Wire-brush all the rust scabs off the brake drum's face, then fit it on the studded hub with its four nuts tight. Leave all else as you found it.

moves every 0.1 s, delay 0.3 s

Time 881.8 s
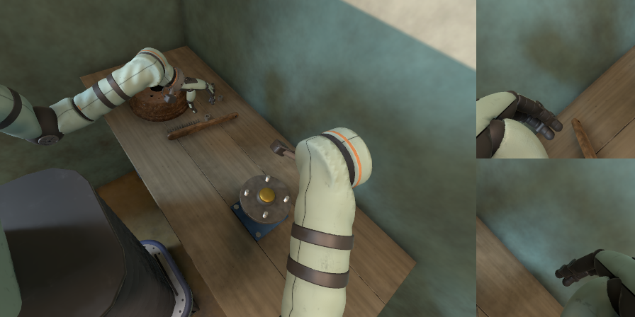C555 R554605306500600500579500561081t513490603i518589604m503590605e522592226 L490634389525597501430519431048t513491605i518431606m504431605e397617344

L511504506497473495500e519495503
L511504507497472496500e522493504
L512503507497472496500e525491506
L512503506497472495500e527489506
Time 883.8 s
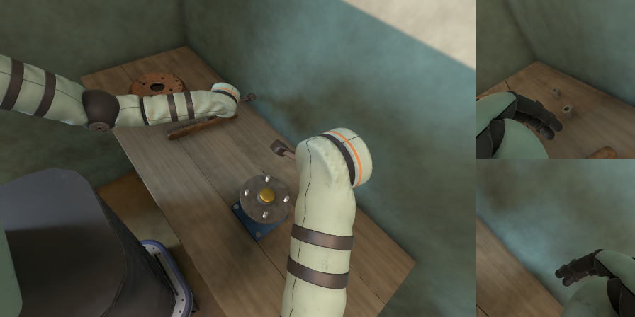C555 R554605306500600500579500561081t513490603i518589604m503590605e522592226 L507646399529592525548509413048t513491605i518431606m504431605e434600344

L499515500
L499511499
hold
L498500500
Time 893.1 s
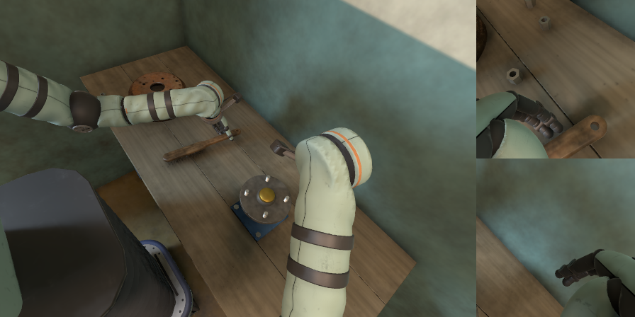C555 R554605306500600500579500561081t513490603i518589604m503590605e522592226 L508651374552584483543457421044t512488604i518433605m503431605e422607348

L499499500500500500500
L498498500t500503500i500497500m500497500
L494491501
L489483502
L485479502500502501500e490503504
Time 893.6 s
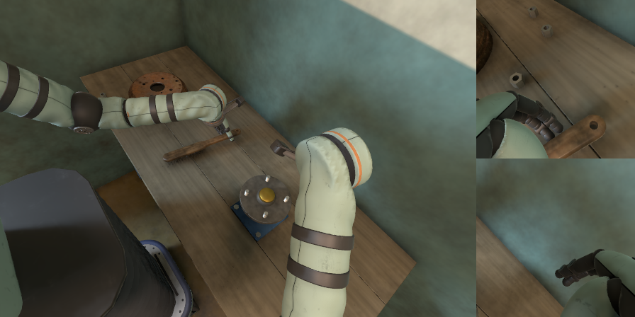C555 R554605306500600500579500561081t513490603i518589604m503590605e522592226 L508651375551584484544458420044t512489604i518433605m503432605e423607347

L485478501500506502500
L488483499498517504500
L491489498497529507500
L492492497497534508500
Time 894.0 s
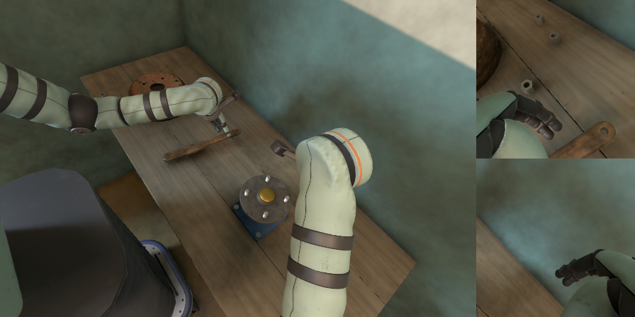C555 R554605306500600500579500561081t513490603i518589604m503590605e522592226 L504644376550585483542459419048t512491604i518430605m503430605e418608348

L492492495497535508500e497489520
L492492494497536509500
L492492494497536509500
L492492493497536509500
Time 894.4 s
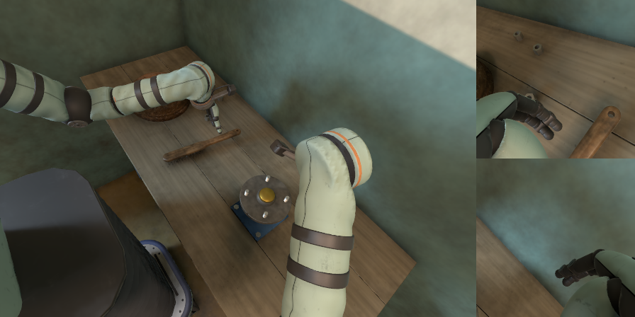C555 R554605306500600500579500561081t513490603i518589604m503590605e522592226 L499640374529588463509459409048t512491604i518430605m503430605e416606355

L492493492497536509500
L492494493497536509500
L492494492497536508500
L492495491497535508500
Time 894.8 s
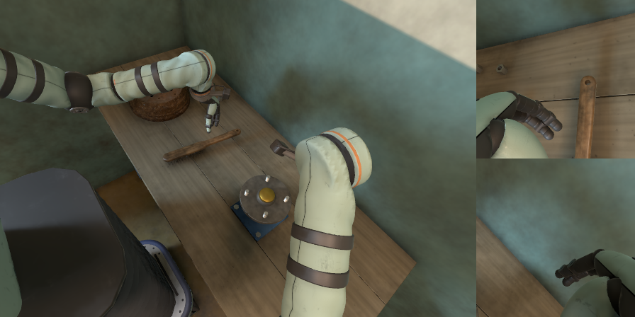C555 R554605306500600500579500561081t513490603i518589604m503590605e522592226 L495637371493588453466454418048t512491604i518430605m503430605e417601361

L492495491497535507500
L490495491497535500500
L489495491497534491500
L488496491497533486500
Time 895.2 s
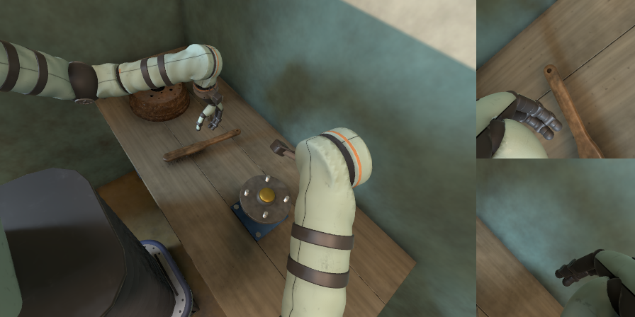C555 R554605306500600500579500561081t513490603i518589604m503590605e522592226 L490635367455582466433443452048t512491604i518430605m503430605e421597363

L487496491497533485500
L487497491496534486500e480512496
L488498491496534486500
L488499491496534485500
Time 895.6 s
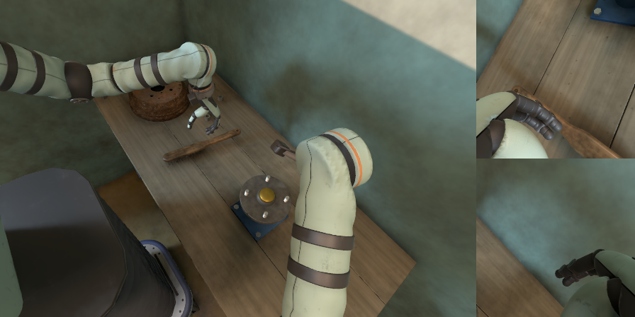C555 R554605306500600500579500561081t513490603i518589604m503590605e522592226 L485634364457589486410457496048t512491604i518430605m503430605e412601364

L487499492497534485500
L487499492497533486500e487507495
L487499492496533486500e491506494
L488499493496531487500e492504496
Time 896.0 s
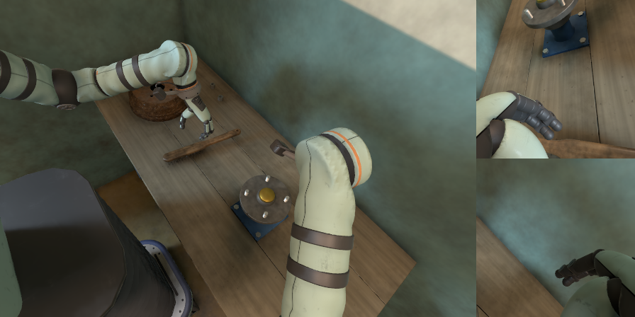C555 R554605306500600500579500561081t513490603i518589604m503590605e522592226 L480634361475597499414478545048t512491604i518430605m503430605e403605363

L490499494497528488500
L492500495498521491500
L495499497499513494500
L497499498500506498500
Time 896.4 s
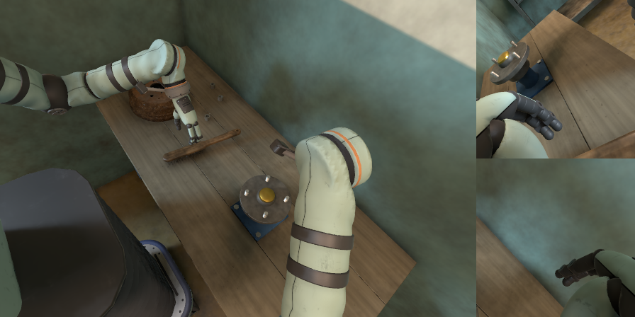C555 R554605306500600500579500561081t513490603i518589604m503590605e522592226 L476634358495600500441497581048t512491604i518430605m503430605e399607361

L498499499500502500500
hold
hold
L499506499
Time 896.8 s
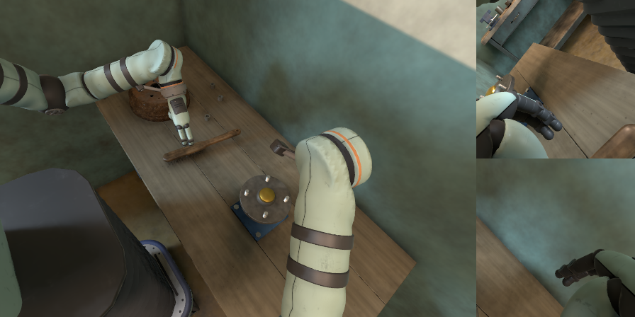C555 R554605306500600500579500561081t513490603i518589604m503590605e522592226 L475634357500600500452500587048t512491604i518430605m503430605e398607361

L499514499
L500520499
L499524499e503509486
L499523499e503508486
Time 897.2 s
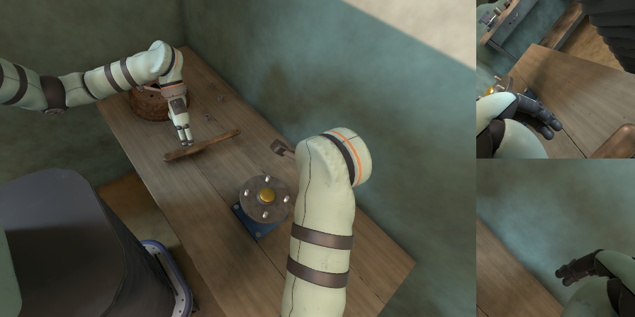C555 R554605306500600500579500561081t513490603i518589604m503590605e522592226 L475637357500600500452500588048t512491604i518430605m503430605e398608360

L499521499e503506489
L499516499
L499511499
L500505499
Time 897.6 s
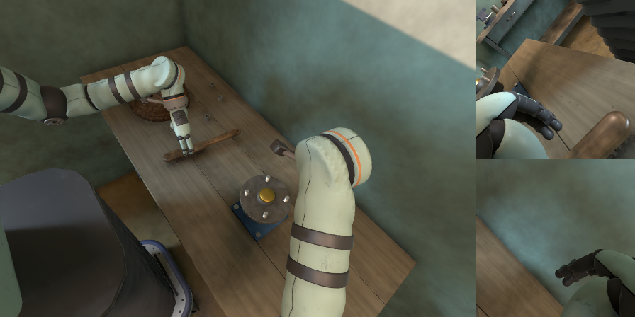C555 R554605306500600500579500561081t513490603i518589604m503590605e522592226 L475647357500600499452500588048t512491604i518430605m503430605e399612354

hold
L499499500
hold
Lt500496500i500503500m500503500
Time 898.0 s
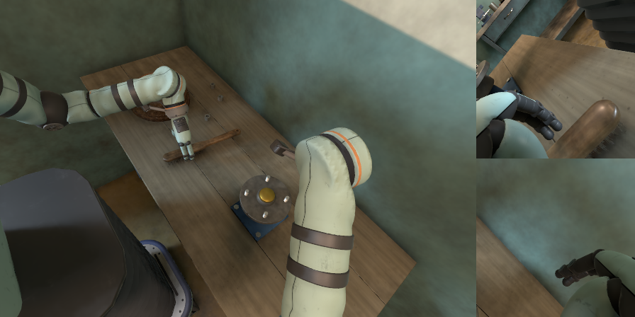C555 R554605306500600500579500561081t513490603i518589604m503590605e522592226 L475652357500600500452500588048t512491604i518430605m503430605e399612353

Lt500491500i500509500m500508500
Lt500487500i500512500m500512500
Lt500489500i500512500m500512500
Lt500490500i500511500m500512500
Lt501495499i500503499m500501499
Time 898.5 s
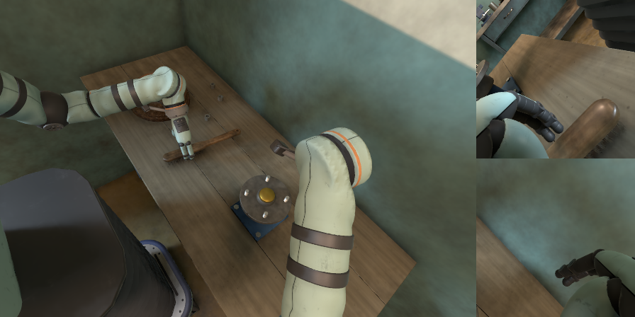C555 R554605306500600500579500561081t513490603i518589604m503590605e522592226 L475652357500600500452500588033t512484604i518438605m503437605e399612353

Lt503478493i500511496m500504497
Lt505464483i499520491m501509495
Lt505462481i499524490m501512495
Lt505462481i499528488m501516494
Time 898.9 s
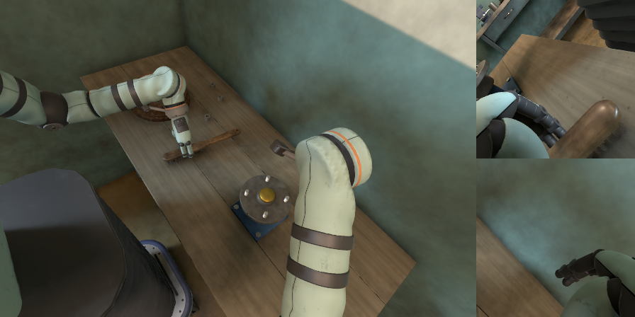C555 R554605306500600500579500561081t513490603i518589604m503590605e522592226 L475652357500600500452500588025t513479604i518442605m503441605e399612353

hold
hold
L500489499
L499479500
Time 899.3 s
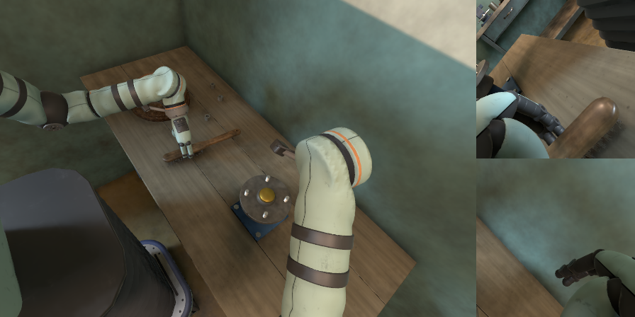C555 R554605306500600500579500561081t513490603i518589604m503590605e522592226 L475652357500600500452500588024t513478604i518442605m504442605e399612353

L496474504500497500500
L492471509500492500500
L486470516500486500500e483496509
L481471522500482500500
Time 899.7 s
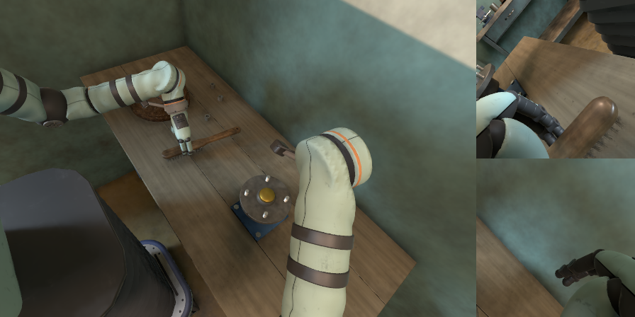C555 R554605306500600500579500561081t513490603i518589604m503590605e522592226 L474644358500600500448500586024t513479604i517443605m504442605e398611356

L477473526499479500500
L476475528499478500500
L476480529500478500500e475496504
L475485529500479500500e477498500
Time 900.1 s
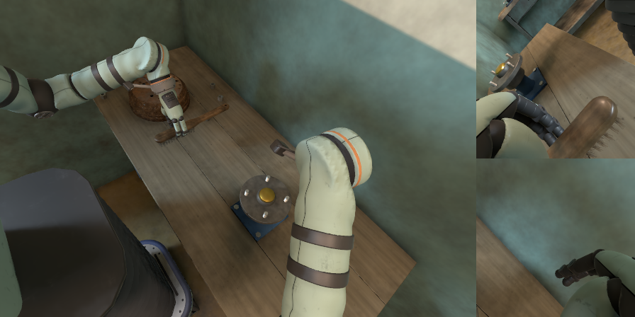C555 R554605306500600500579500561081t513490603i518589604m503590605e522592226 L466632369500600499426500568024t513479604i517443605m504442605e388608361

L474490529500479500500e477498498
L474493530501479500500e479498497
L474496531501479500500e481499495
L474498531500478500500e483499494
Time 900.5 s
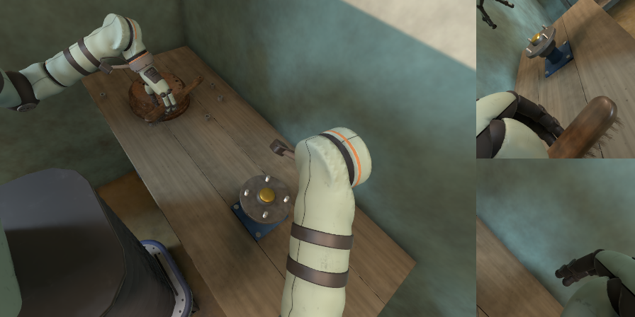C555 R554605306500600500579500561081t513490603i518589604m503590605e522592226 L455626382500600499408501540024t513479604i517443605m504442605e376607361

L474498530500478500500e485500494
L474499530501479501500e487500495
L473499532501479501500e489499496
L472498534501479500500e491498497
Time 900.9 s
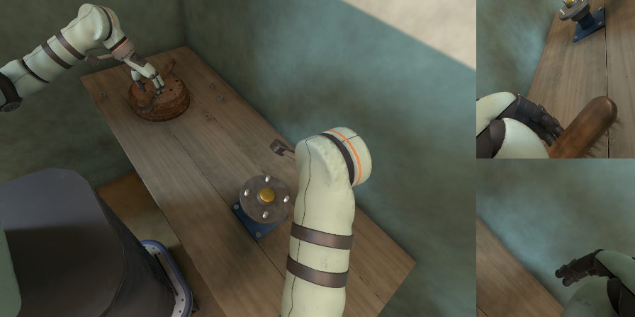C555 R554605306500600500579500561081t513490603i518589604m503590605e522592226 L444626396501600499400501508024t513479604i517443605m504442605e368607359

L473499530501481500500e493499498
L477499525500483501500e495499499
L484499518500488501500
L491498511501493500500
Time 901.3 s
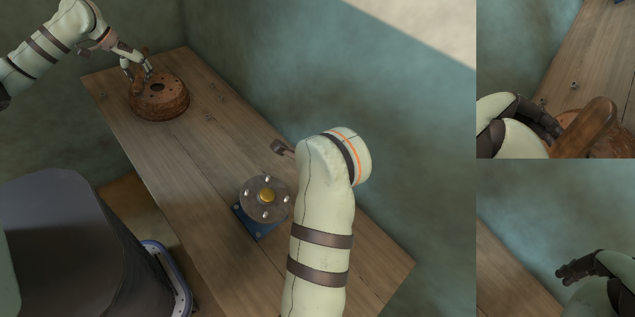C555 R554605306500600500579500561081t513490603i518589604m503590605e522592226 L434626410501600499402501481024t513479604i517443605m504442605e364606358

L496498504501496500500
L499498500
hold
hold
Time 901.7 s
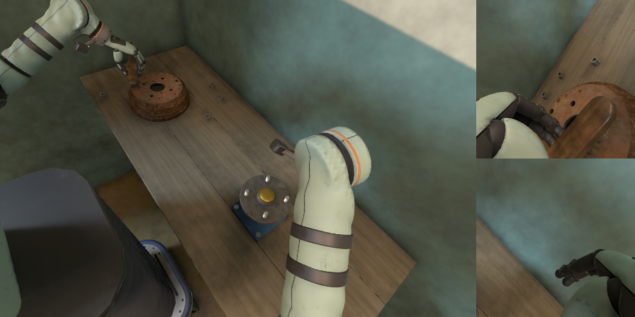C555 R554605306500600500579500561081t513490603i518589604m503590605e522592226 L429626416500600499405500468024t513479604i517443605m504442605e362606358

hold
hold
L501497498
hold
Lt504462480i499526489
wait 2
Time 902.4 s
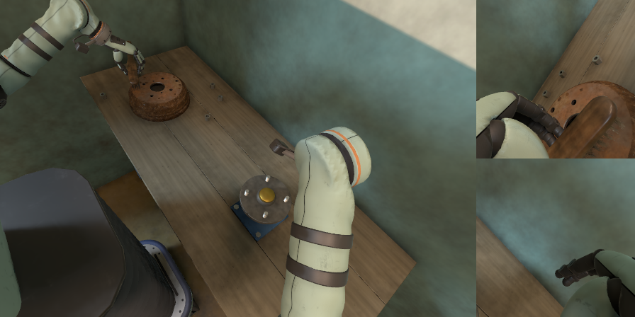C555 R554605306500600500579500561081t513490603i518589604m503590605e522592226 L429626415500600499405500468024t513479604i517443605m504442605e363606358

L503501491
L507504483t507461480i495523490
L511508478
L511511477e505511484
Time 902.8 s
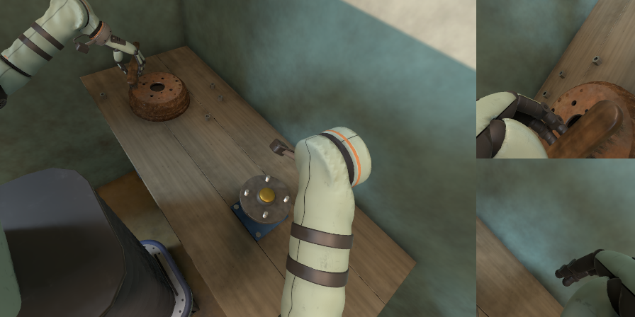C555 R554605306500600500579500561081t513490603i518589604m503590605e522592226 L430626414500600499405500468023t509479604i522445605m505441605e362606357

L508513483t509461480i503526489e506511485
L504514491
L501514496
L498512502
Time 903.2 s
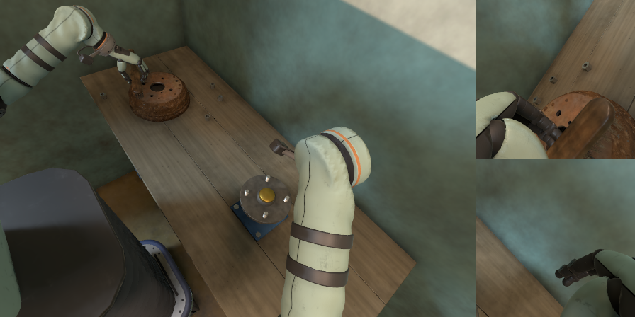C555 R554605306500600500579500561081t513490603i518589604m503590605e522592226 L434631406500600499405500468024t511479604i514443605m504443605e364610351

L491506521
L483503542t503461480m500513495e507490522
L480504553e510487528
L482504548e509487526
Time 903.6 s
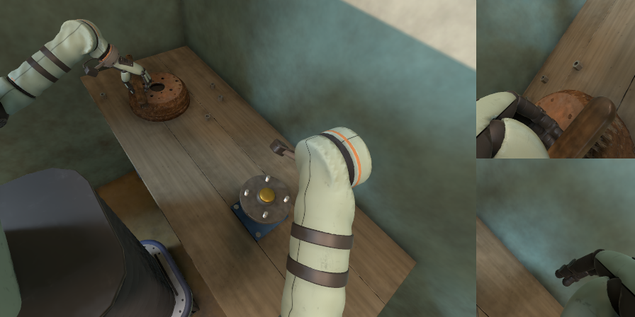C555 R554605306500600500579500561081t513490603i518589604m503590605e522592226 L433636408501600500405500468023t516479604i516443605m504444604e365611351

L495503511e502498504
L508503470t500461480m500512495e494511480
L515503449e493516469
L515503451
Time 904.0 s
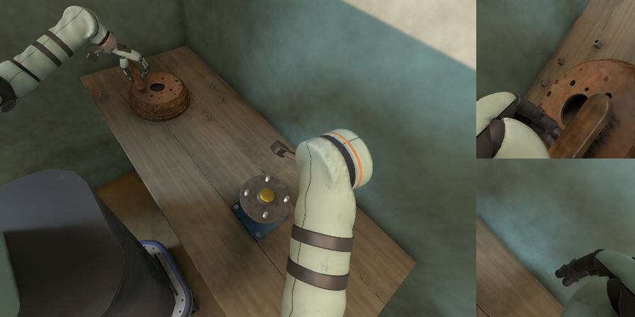C555 R554605306500600500579500561081t513490603i518589604m503590605e522592226 L429636424501600499405500468023t515479604i515443605m504444604e367606359

L504503489
L491503530
L484504551
L484504548e512487526
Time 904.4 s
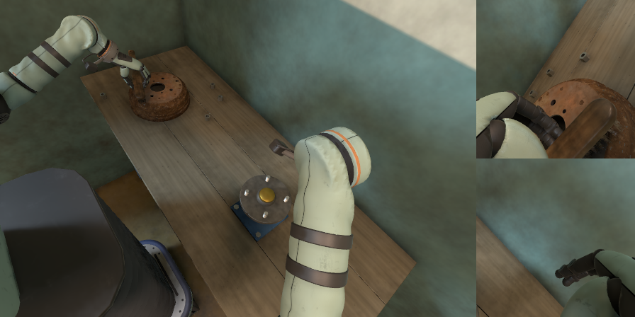C555 R554605306500600500579500561081t513490603i518589604m503590605e522592226 L433636408500600500405501468023t511479604i516443605m504443605e365610351

L496503511e506500504
L510503470e496512481
L517503450e494516471
L516503452e496514474
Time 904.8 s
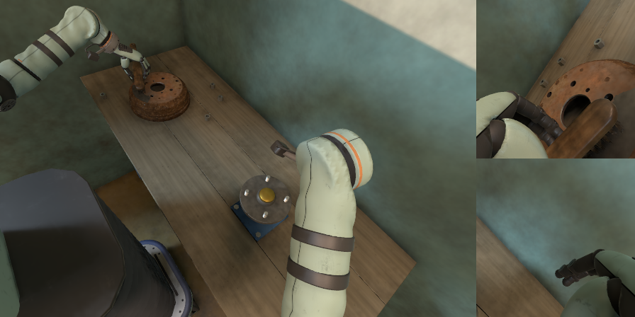C555 R554605306500600500579500561081t513490603i518589604m503590605e522592226 L430636424501600499405501468023t511479604i516443605m504443605e368606359

L503503489e500504495
L489503530e505492517
L482504550e508485528
L482504547e509485526
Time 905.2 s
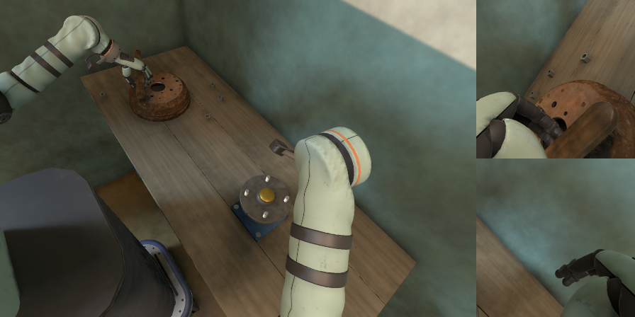C555 R554605306500600500579500561081t513490603i518589604m503590605e522592226 L435636408501600500405501468023t509479604i516443605m504442605e366611351

L492503513e503497506
L505503477
L513503459t509462481
L513503460
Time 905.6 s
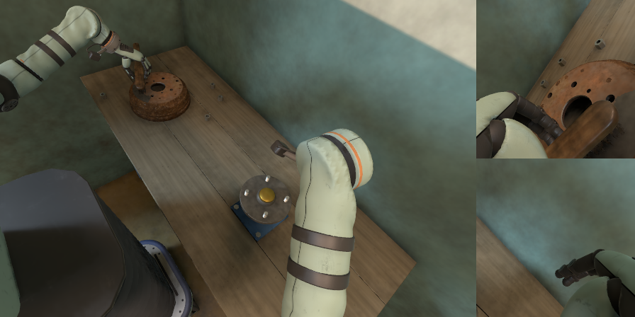C555 R554605306500600500579500561081t513490603i518589604m503590605e522592226 L430636426501600499405501468023t510479604i516443605m504442605e369606360

L501503492
L489503527e507494515
L483504545e511489524
L484504541e510488522
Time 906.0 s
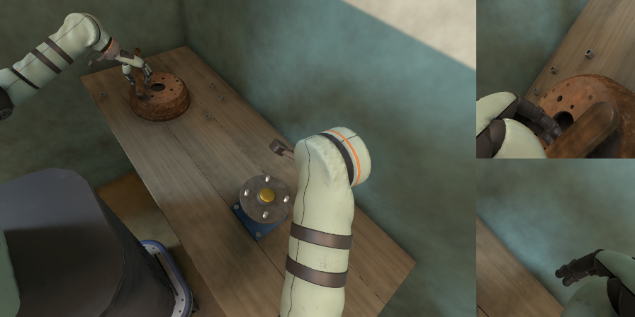C555 R554605306500600500579500561081t513490603i518589604m503590605e522592226 L434636412501600500405501468024t510479604i516443605m504442605e366609354

L496503506
L509503468
L516503449
L516503452e496515473
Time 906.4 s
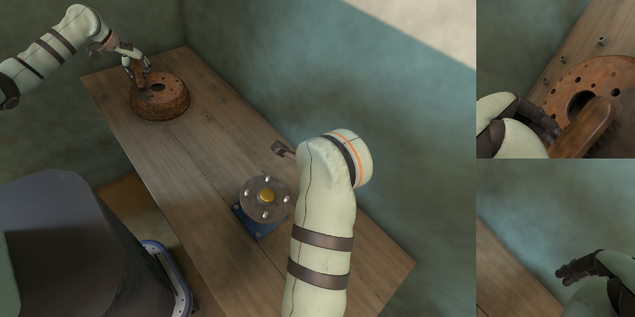C555 R554605306500600500579500561081t513490603i518589604m503590605e522592226 L429636426501600499405500468023t514479604i515443605m504443604e369606360

L505503490e504505494
L492503531e509492518
L486504551t503461480i501527488e512485529
L486503548e513485527
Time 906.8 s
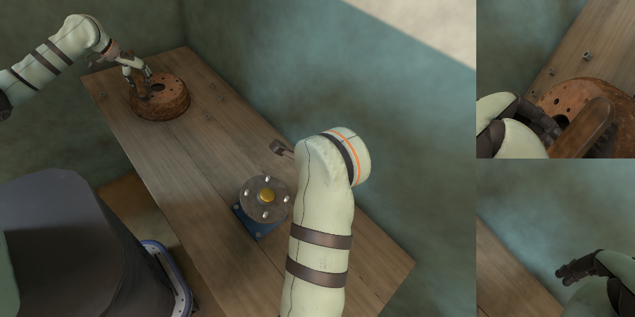C555 R554605306500600500579500561081t513490603i518589604m503590605e522592226 L434636411500600500405500468023t514479604i516443605m504443604e366610353

L498503512
L513503471t502461480i499525489m499512496
L521503451
L520503454e499516475
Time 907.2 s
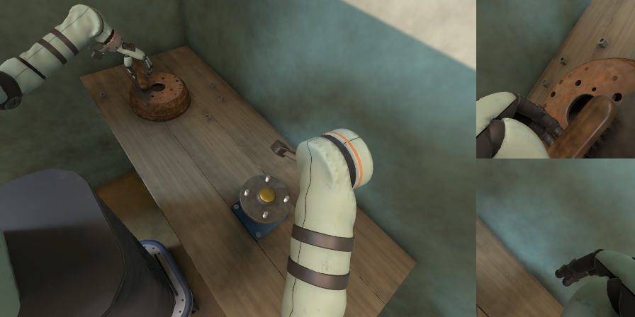C555 R554605306500600500579500561081t513490603i518589604m503590605e522592226 L432636427501600499405500468023t513479604i518443605m504443604e370605361

L507503491e505505495
L493503531t509462481i497523490e509492518
L486503551e513484529
L486503548i498524490
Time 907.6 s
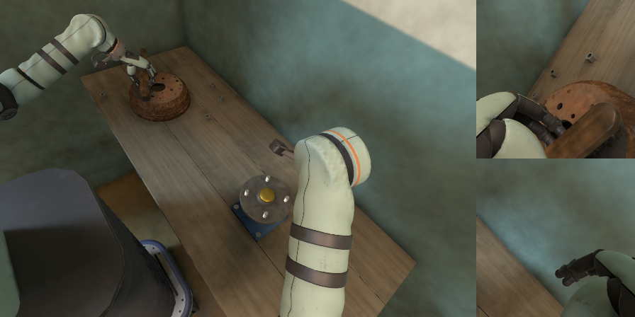C555 R554605306500600500579500561081t513490603i518589604m503590605e522592226 L438636411501600500405501468023t509479604i520444605m502442605e369610354

L498503511i501527488
L512503470i499526489
L520503450i495523491
L519502453e499516475
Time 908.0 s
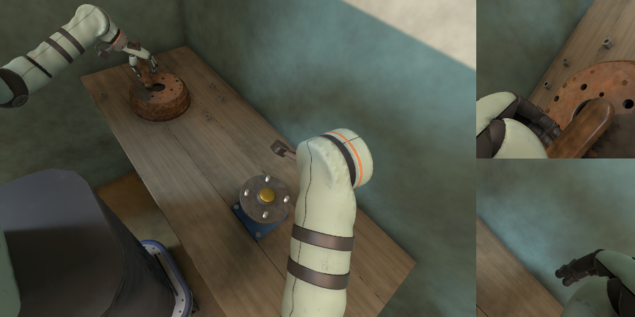C555 R554605306500600500579500561081t513490603i518589604m503590605e522592226 L435636428501600499405500468023t512479604i522444605m502442605e373605363

L505502490t509461481i493521491m501515494e504505494
L490503530i490518493m501517494e507492516
L482503550t512462480i492521491m501517493e509484527
L481503547t511462481i497525489m502516494
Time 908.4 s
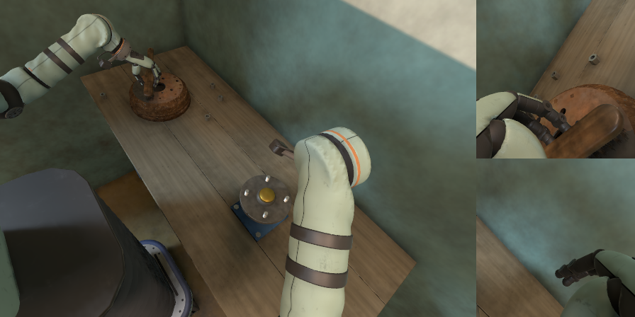C555 R554605306500600500579500561081t513490603i518589604m503590605e522592226 L441636414500600500405500468023t507478603i525445605m502441606e372610356

L492503514
L504502481t500462481i497527489m502515494
L512501461
L514501455i503528488m502513495e495516474
